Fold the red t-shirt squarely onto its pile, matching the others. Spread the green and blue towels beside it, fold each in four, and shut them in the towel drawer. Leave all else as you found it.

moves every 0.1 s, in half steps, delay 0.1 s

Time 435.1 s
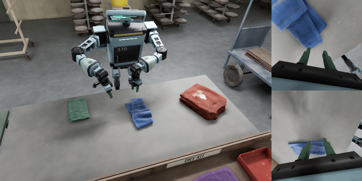C541 R455757526523597501457509590042e388695579 L504769557500600500422500563041e561705609

L496536501497498497500e489510500
L496542498496498496497e487518498
L496554501499496496500
L496554498497496497500
L497554500496496496500
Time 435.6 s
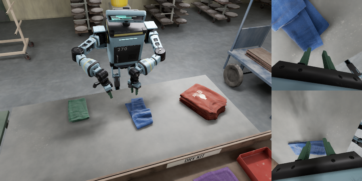C541 R455757526523597501457509590042e388695579 L503781557503600498420504560038e557710609

L499556501496498496500
L499552499496498496500
L500546500
L501538499
L500532500
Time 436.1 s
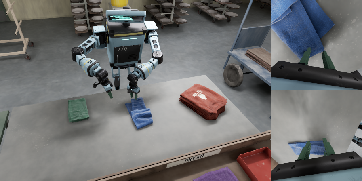C541 R455757526523597501457509590042e388695579 L503795557507600495419508559038e553718610

L500520500
L500512500
L500506500
hold
hold
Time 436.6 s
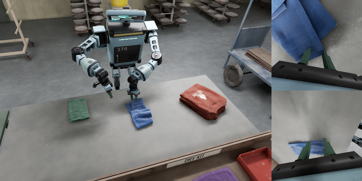C541 R455757526523597501457509590042e388695579 L503799557507600495419508559038e552719610

L501504499500500500496
L503504497500498500490
L504506496
L506506497500500500495
L507506496
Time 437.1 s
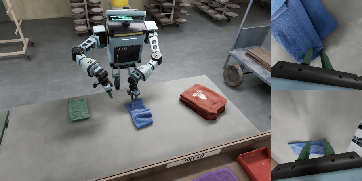C541 R455757526523597501457509590042e388695579 L503799556506600495419508558023e552719610

L507506496501500499494
L507506496
L506506497500500500495
L507506496
L507506496500500500496
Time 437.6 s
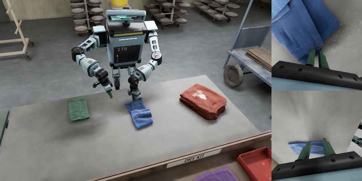C541 R455757526523597501457509590042e388695579 L504799556506600495419508558013e553719610

L507508496
L506508497501500499497
L507508499
L506508500
hold
L504508499
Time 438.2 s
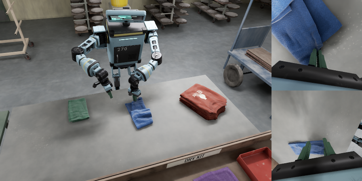C541 R455757526523597501457509590042e388695579 L505799555507600495419508558004e552719610

L504508499500500500490
hold
hold
L506508500501500499500
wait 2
R503500500 L503502500501498501500
R504502502 L503496500501496501500e503490497
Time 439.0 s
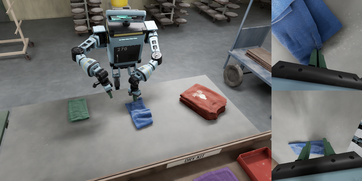C541 R455757526523597501457509590042e388695579 L505798555506600495419508558003e553719610

R507502504500502503500 L504484502503494503500
R508504506 L503470503505490506500
R513506507498504504500e509490497 L504458504505484509500
R515508510498504504500 L506456503505478509500
R517506509497504503500 L508466503504472507500
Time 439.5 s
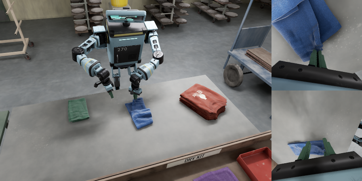C541 R458758528520598499459509591042e390693578 L506791555502600498413502550003e557715610

R517508509 L513476505503464503500
R517508506500500503500 L515478505500462500500
R517508506500500503500 L515480505500462500500
R515508508498502504500 L520482503501462501500
R515508508 L522484506501462501500
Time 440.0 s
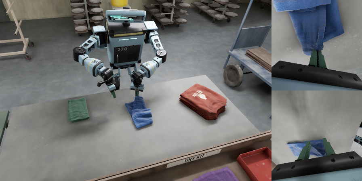C541 R462760530517599498460509591042e393694577 L511784556500600500401500515003e563712611

R517508506499500501500 L525484506500462500500e525486506
R515508505500500503500 L525486506500462500500e524486505
R514508506 L525486506500460500500
R514510506500502503500 L527490508500462500500
R517508506497502503500 L527488505500462500500
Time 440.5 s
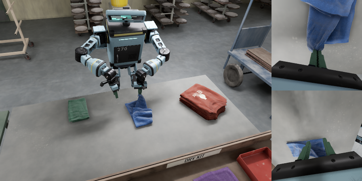C541 R466762532515599497460508591042e396694576 L517780558500600500402500481002e571710613

R517506506497500503500 L528492507500462500500
R517508506 L527496508500462500500
R515508505500500503500 L525496506500462500500
R515508505500502503500 L524498505500462500500
R517508506500502503500 L524500505500460500500e520494509
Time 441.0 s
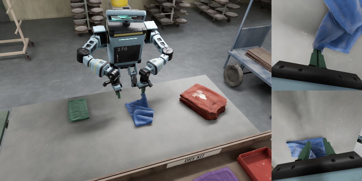C541 R471764533512599496461509592042e400695575 L524778559500600499415499448002e577709616

R518508508497500503500 L524500505500460500500
R517508506497500503500 L524500505499462501500
R517508506 L522500506496462501500
R517508506500502503500 L524502505496462501500
R517508506 L524502505499462501500
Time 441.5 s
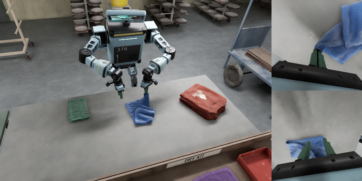C541 R475766535510599494461509592042e405695574 L531778561500600497439498421002e583709619

R518510508500500503500e520496498 L524502505499462501500
R518510508 L524502505497462500500
R518506505499502501500 L524504505497462500500
R518508505497502503500 L524506505497460500500
R518508505 L524504505496460501500e519498512
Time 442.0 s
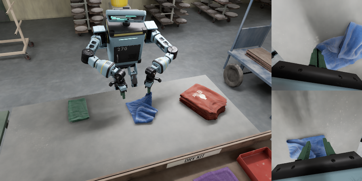C541 R481769536507599493462509592042e410695573 L538779562500600495475495403002e588710622

R518508508500500503500 L524506505497462503500
R518510508500500503500 L525508504499462501500
R518508505 L524510505497462500500
R517508506500502503500 L524510505497462500500
R517508506 L521510505499466501500
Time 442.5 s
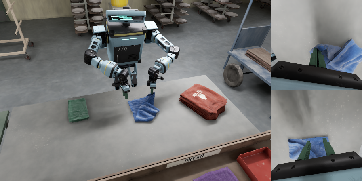C541 R485771538505600493462509592042e415697573 L544781563502600493507493401002e593711626

R515506505499500501500 L518510505499472501500
R511504503499500501500 L514508503497478500500
R504502502 L508504500497486500500
R501502501
hold
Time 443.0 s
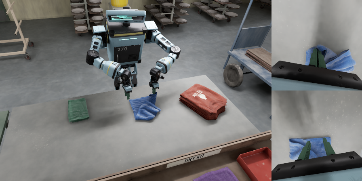C541 R488772539504600492463509592042e418697573 L548783564503600491528491404002e594713628

hold
R503502503
R505504506
R510508510
R512512516501502501500
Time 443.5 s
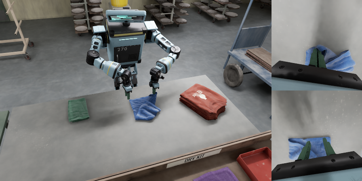C541 R489773540504600492463509592042e419698573 L548783564503600491528491404002e594713628

R518518522501504501500
R520522525503504500500 L501500501
R522528529503504500500e523508501
R522532529503506500500
R523534528503506500500
